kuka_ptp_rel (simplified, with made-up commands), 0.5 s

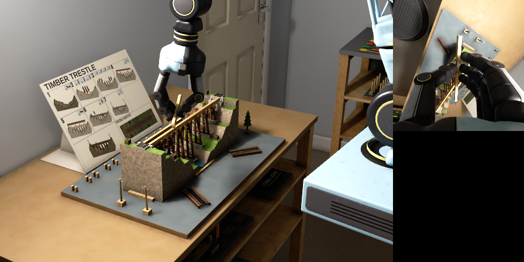R joints -7 11 9 122 2 39 -21, 582 153 285, 12 8 -99, 81 57 15, 4, tips 0 -15 176, 30 12 178, 0 12 178, -30 11 178. Torso joints 582. Base. Camera -278 1166 834, 56 -72 -42, -79 -61 -1

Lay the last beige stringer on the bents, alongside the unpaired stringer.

PTP_REL {A1 -2.16, A2 -1.63, A3 -4.72, A4 1.25, A5 -2.64, A6 -3.16, A7 19.82}
GRIP(0.5)
